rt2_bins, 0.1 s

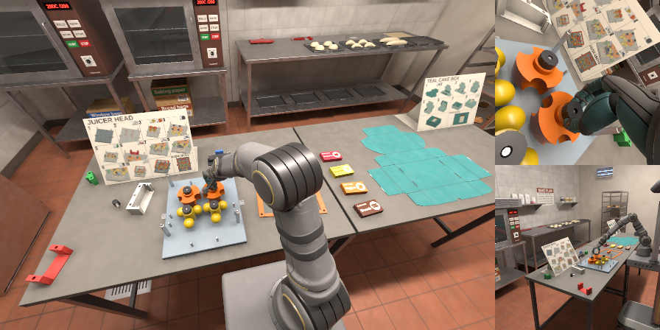R 501 191 96, -1 -1 -100, 88 47 -1, 24, tips 11 20 104, 18 57 105, 4 57 105. Base. Head -12 47. Camera 17 143 714, 67 -14 -73, -20 -98 0

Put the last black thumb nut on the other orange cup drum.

0 128 128 128 128 128 106 227 128 128 128 128 128 128 128 128 128 128 128 128 128 128
